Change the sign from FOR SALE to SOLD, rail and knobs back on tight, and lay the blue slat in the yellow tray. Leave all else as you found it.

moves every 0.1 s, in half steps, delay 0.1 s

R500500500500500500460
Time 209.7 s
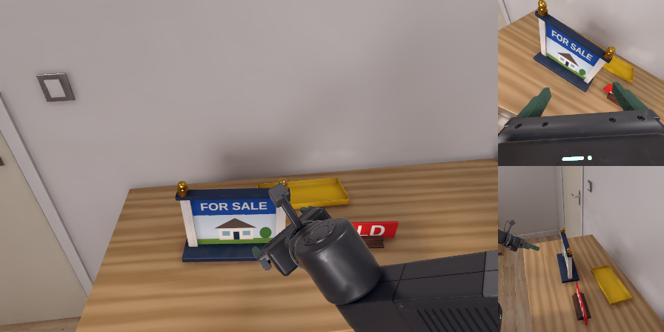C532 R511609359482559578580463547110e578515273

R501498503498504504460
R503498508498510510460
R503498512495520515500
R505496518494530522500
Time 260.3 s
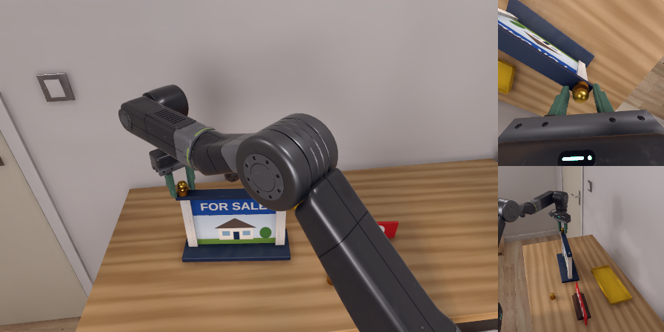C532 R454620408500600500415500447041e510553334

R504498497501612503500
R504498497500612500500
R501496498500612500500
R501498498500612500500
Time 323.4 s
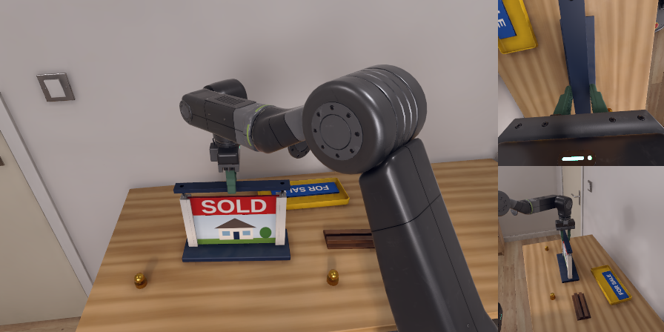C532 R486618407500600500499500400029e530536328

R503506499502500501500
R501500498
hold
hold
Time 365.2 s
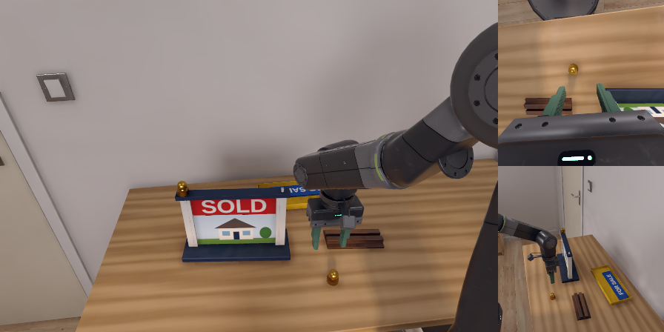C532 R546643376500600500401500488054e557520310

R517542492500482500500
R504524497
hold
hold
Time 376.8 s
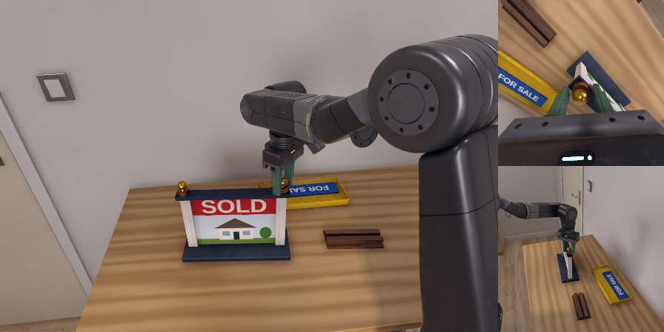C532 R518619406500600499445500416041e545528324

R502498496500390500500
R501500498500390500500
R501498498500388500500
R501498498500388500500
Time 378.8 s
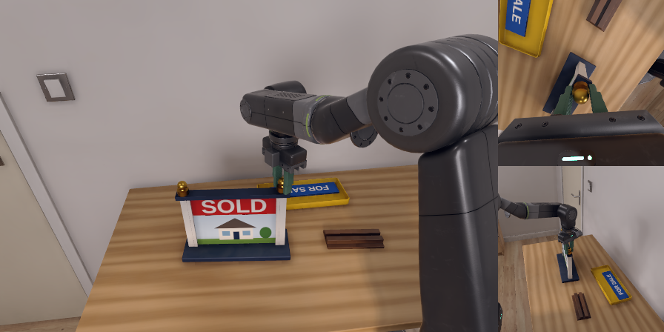C532 R517619406500600500545500411028e545528324

R504498497500610500500
R504498497500610500500
R504498497500612500500
R503498495500612500500
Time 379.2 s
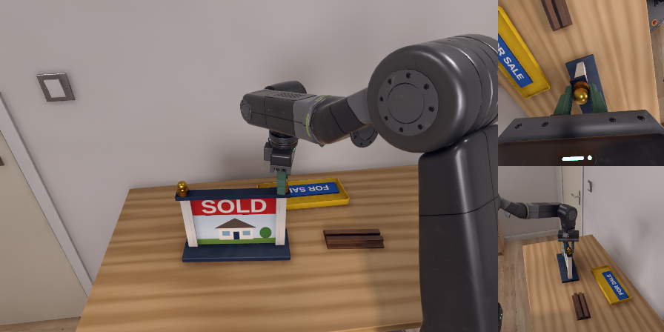C532 R517619406500600500466500406028e545528324

R503498495500612500500
R503498495498612499500
R503498495498612499500
R503498495498612499500
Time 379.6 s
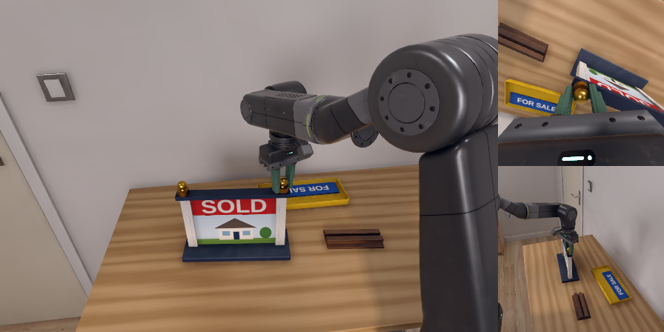C532 R518619406500600500408500461028e545528324

R503498495498612499500
R503498495500612500500
R503498495500610500500
R503498495498610499500
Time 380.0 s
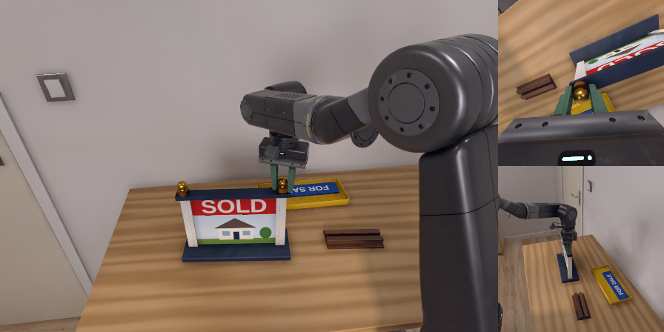C532 R518619406500600500409500541028e545528324

R502498496498612499500
R500498496500612500500
R500498496500612500500
R500498496499612502500
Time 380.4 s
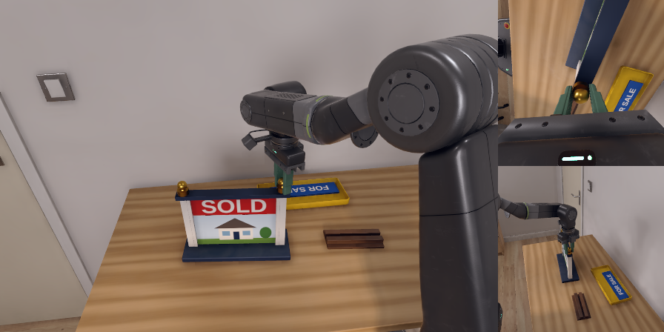C532 R518619406500600500468500595028e545528324

R500500496500612500500
R502500496500612500500
R502500496500604500500
R502498496500566500500
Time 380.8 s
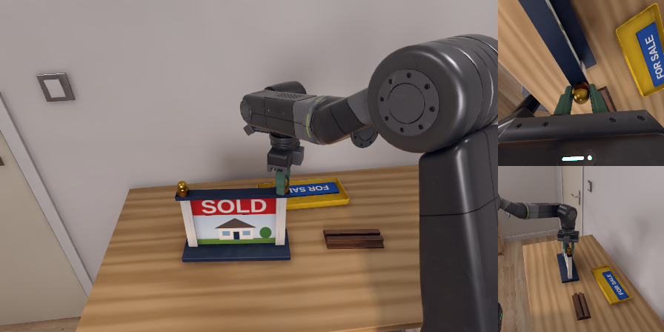C532 R518619406500600500548500588028e545528324

hold
hold
hold
R501498498500506500513
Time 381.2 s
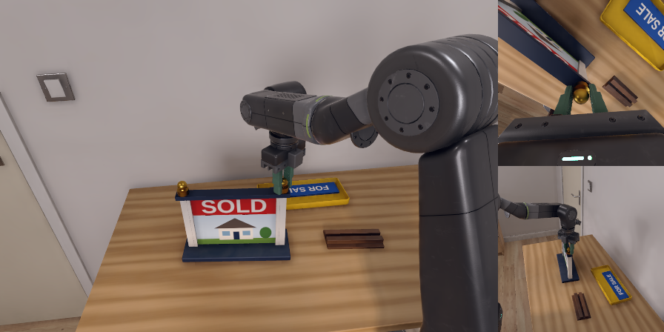C532 R518619406500600500571500570028e545528324

R501498498500504500500
R501498498500462500500
R501498498500416500500
R501500498500392500500
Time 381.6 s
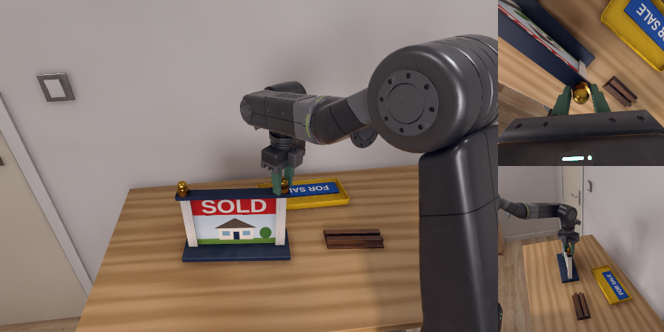C532 R518619406500600500565500576041e545528324

R502500496499388502500
R502498496499388502500
R503496499500388500500
R503498499500390500500
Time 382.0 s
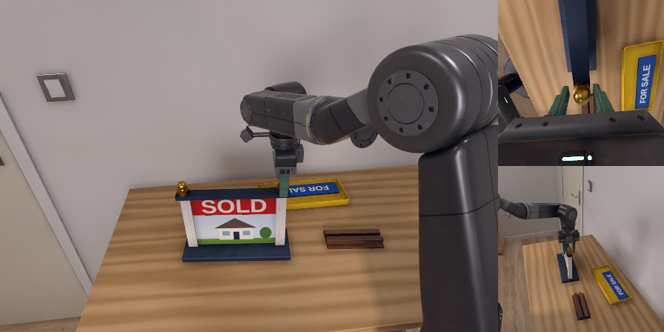C532 R518619406500600500490500600041e545528324

R502500496500390500500
R502498496500388500500
R501496498500388500500
R501498498500388500500
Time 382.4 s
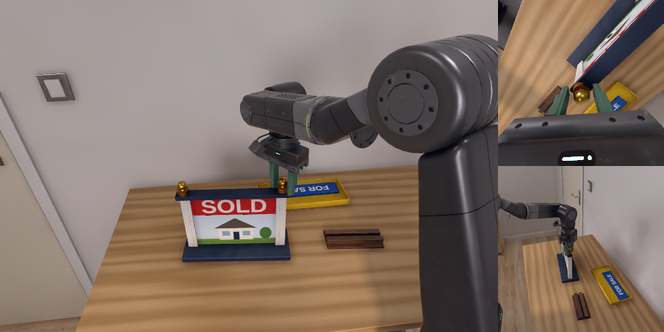C532 R518619406500600500421500561041e545528324

R501500498500388500500
R502498496500388500500
R501498498499390502500
R503498499499390502500
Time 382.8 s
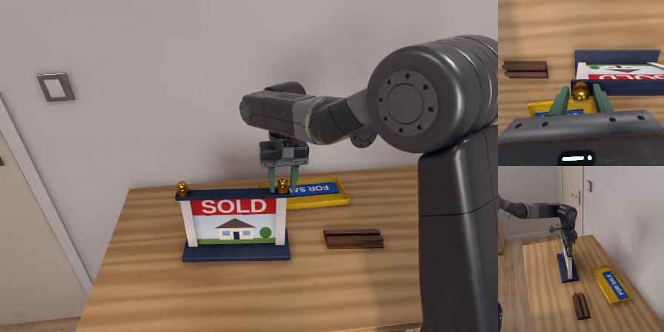C532 R518619406500600500401500483041e545528324

R503498499500388500500
R502498496500388500500
R502498496500388500500
R501498498502388501500
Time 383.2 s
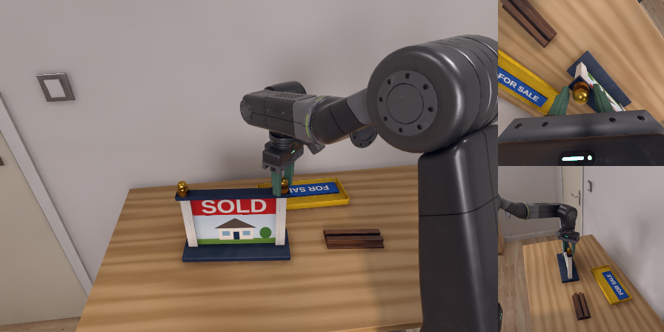C532 R518619406500600499454499411041e545528324

R501498498502390501500
R502498496500390500500
R504498497500388500500
R503498499500388500500
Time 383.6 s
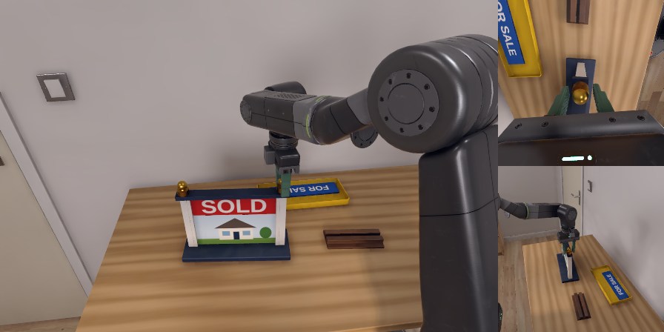C532 R518619406500600500524500403041e545528324

R501498498500388500500
R501498498500388500500
R502498496500388500500
R502498496500390500500
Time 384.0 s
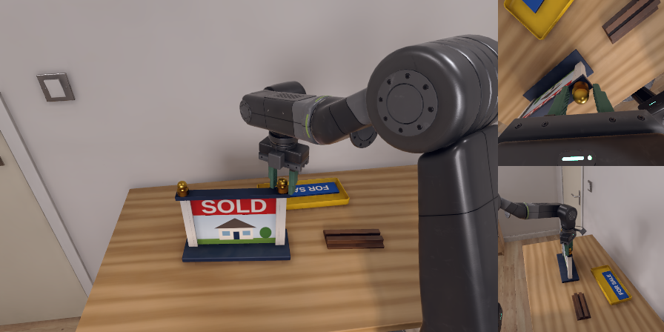C532 R518619406500600500588499452041e545528324

R501498498499396502460
R503498499499428502500
R503498499502472501500
R502498496502534501500
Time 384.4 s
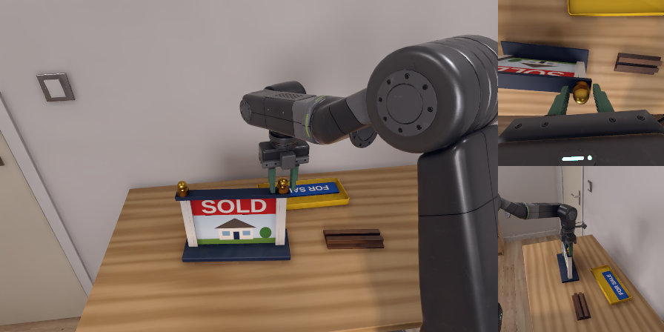C532 R518619406500600499598500520041e545528324

R502498496500584500500
R501500498500608500500
R501500498500612500500
R503500499500612500500
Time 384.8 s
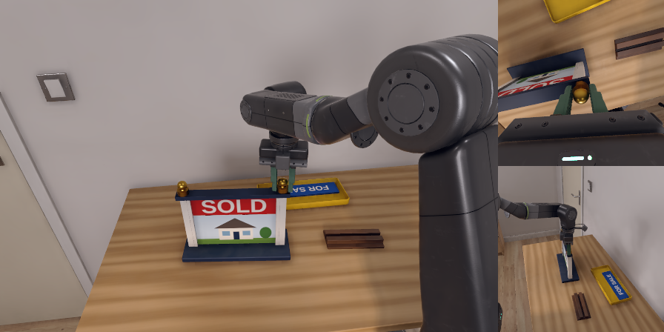C532 R518619406500600500596500473029e545528324

R504500497500612500500
R504500497500612500500
R504500497500612500500
R504500497500612500500
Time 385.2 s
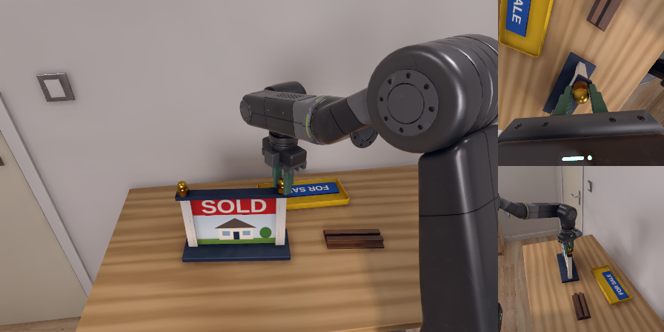C532 R517619406500600500545500411029e545528324

R504500497500610500500
R504500497500610500500
R504500495500612500500
R504500495500612500500
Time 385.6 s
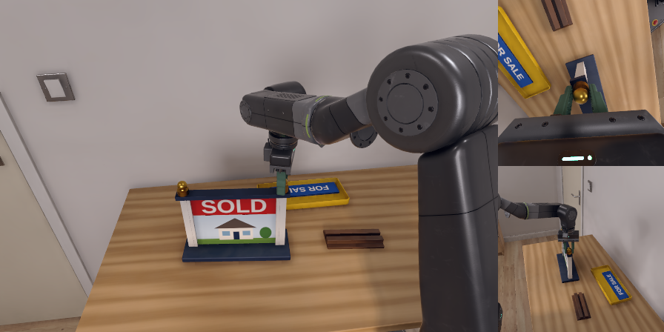C532 R517619406500600500466500406029e545528324

R504500495500612500500
R503500495498612499500
R503500495498612499500
R503500495500612500500
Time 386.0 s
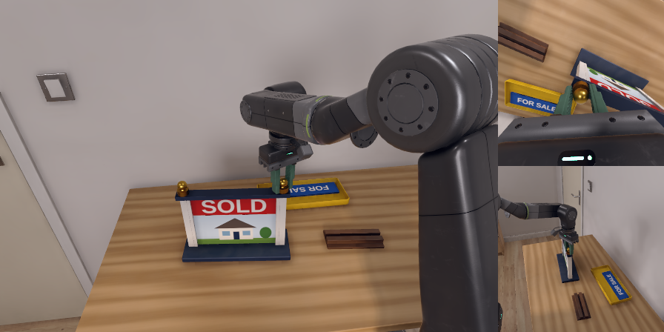C532 R517619407500600500408500461029e545528324

R503500495500612500500
R503500495500610500500
R503500495499610502500
R501500494499612502500
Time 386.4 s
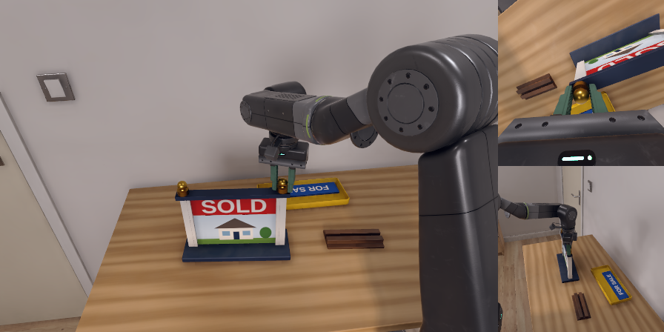C532 R518619407500600501409500541029e545528324

R501500494499612502500
R500500496500612500500
R500500496500612500500
R500500496500612500500
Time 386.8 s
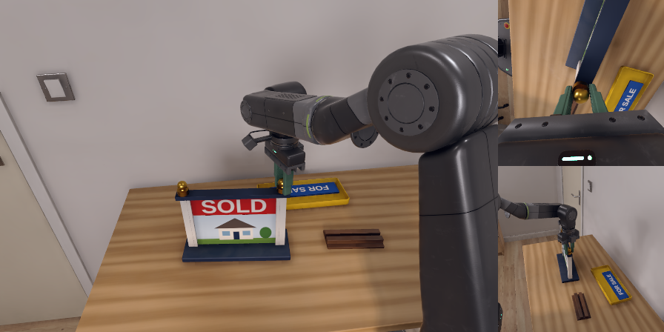C532 R518619406500600500468500595029e545528324

R500500496500612500500
R500500496500612500500
R499500497500604500500
R499500497500566500500
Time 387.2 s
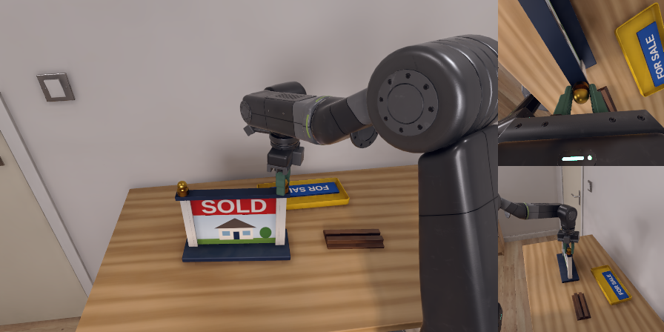C532 R518619406500600500548500588029e545528324

hold
hold
hold
R501500498500506500512
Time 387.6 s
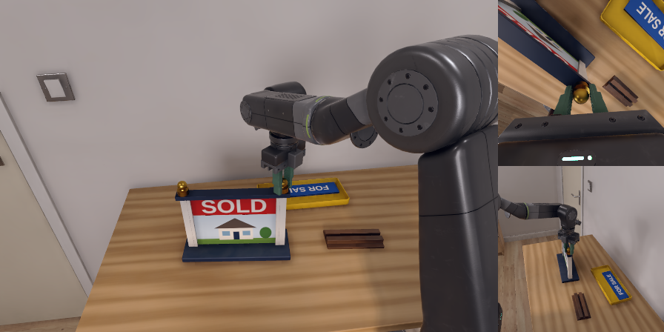C532 R518619406500600500571500570029e545528324

R501500498500502500500
R501500498500462500500
R501500498500416500500
R501498498500392500500
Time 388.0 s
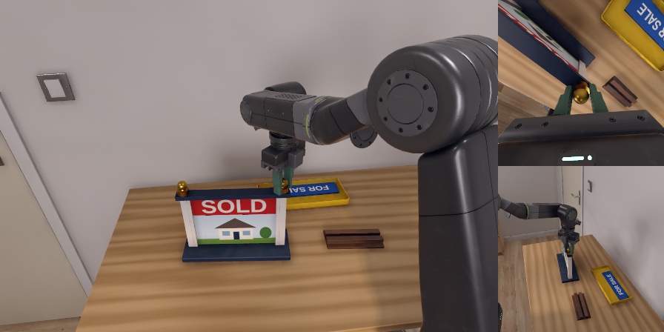C532 R518620406500600500565500576039e545528324

R502498496499388502500
R502498496499388502500
R501498498500388500500
R501498498502390501500
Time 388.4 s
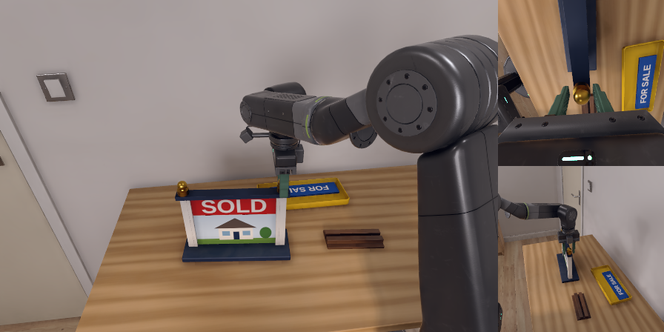C532 R518620406500600499490501600041e545528324

R501498498500390500500
R504498497500388500500
R501498498500388500500
R502498496499388502500
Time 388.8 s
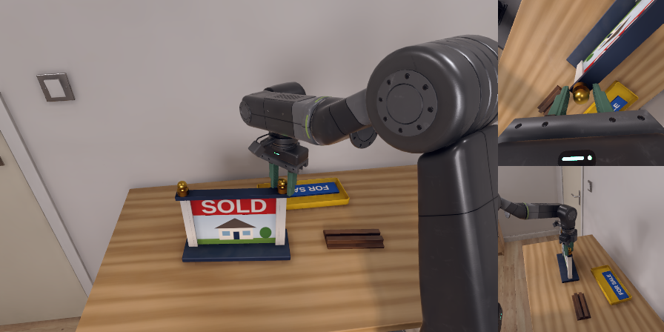C532 R518620406500600500415500552041e545528324

R501498498500388500500
R503498499500390500500
R501498498500390500500
R502498496500388500500
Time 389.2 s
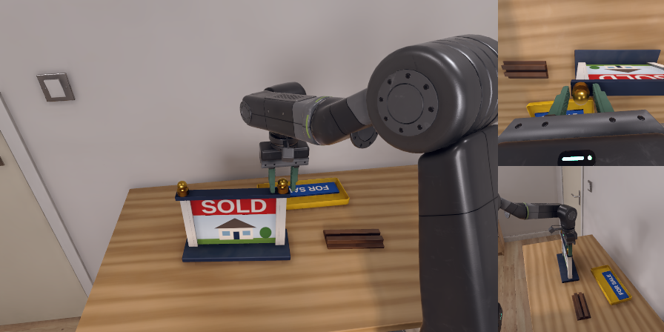C532 R518620406500600500401500483041e545528324

R502498496500388500500
R503498499500388500500
R503498499500388500500
R501498498500388500500
